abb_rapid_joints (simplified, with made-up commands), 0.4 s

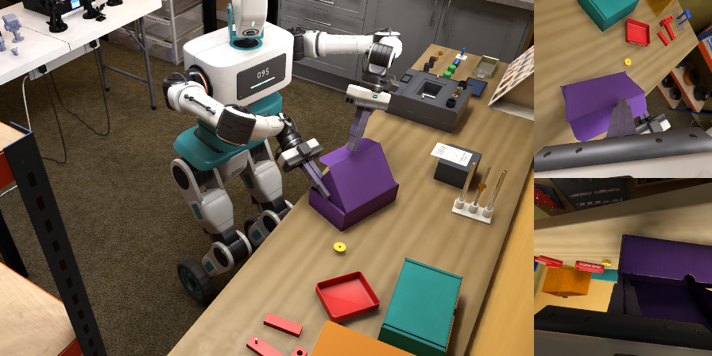R joints 102 11 -121 126 29 -102 132, 499 -65 82, 91 -10 -41, 12 99 2, 2. L joints 100 30 -76 92 -76 82 52, 497 23 206, 13 -44 -89, -24 -88 40, 0. Torso joints 281. Base. Camera 1157 -957 1064, -54 53 -65, 68 73 2
T_ROB_R: MoveAbsJ [102.1,10.8,-121.1,126.4,29.2,-101.6,131.7], v10, fine, tool0;
T_ROB_R: g_MoveTo 2.1;
T_ROB_L: MoveAbsJ [100.0,30.4,-76.1,91.5,-75.7,81.8,51.7], v10, fine, tool0;
T_ROB_L: g_MoveTo 0.0;
Set_torso [280.9];
Set_base [0.0,0.0,0.0];

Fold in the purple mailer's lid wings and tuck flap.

T_ROB_R: MoveAbsJ [101.9,11.1,-121.3,126.4,29.1,-100.7,131.7], v20, fine, tool0;
T_ROB_R: g_MoveTo 0.2;
T_ROB_L: MoveAbsJ [91.5,24.9,-73.7,71.9,-70.9,82.1,23.0], v200, fine, tool0;
T_ROB_L: g_MoveTo 40.0;
Set_base [-0.1,0.0,0.0];
